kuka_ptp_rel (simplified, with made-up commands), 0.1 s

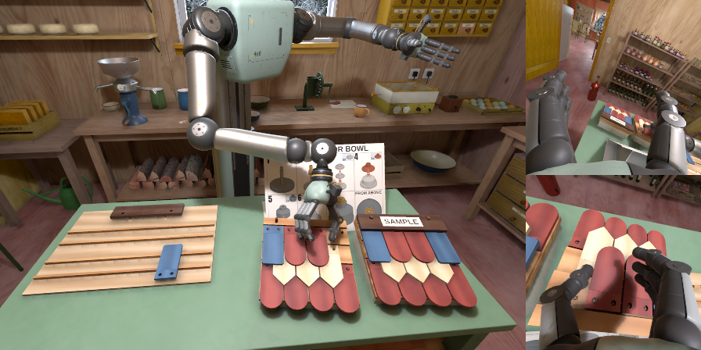R joints 30 30 -49 88 11 -89 146, 643 -302 135, 42 -51 -75, -52 -81 26, 58, tips 0 -40 145, 23 36 146, 0 36 146, -23 41 147. L joints 51 86 -54 124 -2 -4 -166, 626 265 542, 84 -54 -7, -50 -81 30, 126, tips 0 76 145, 23 -74 147, 0 -74 147, -23 -74 147. Torso joints 898. Base. Camera 902 -771 654, -60 59 -54, 70 72 0

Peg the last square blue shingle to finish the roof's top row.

R: PTP_REL {A1 -0.76, A2 0.79, A3 1.30, A4 1.44, A5 -1.00, A6 -0.91, A7 -1.91}
R: GRIP(61.6)
R: SET_ring({ring_x 0.0, ring_y -2.1, ring_z -0.2})
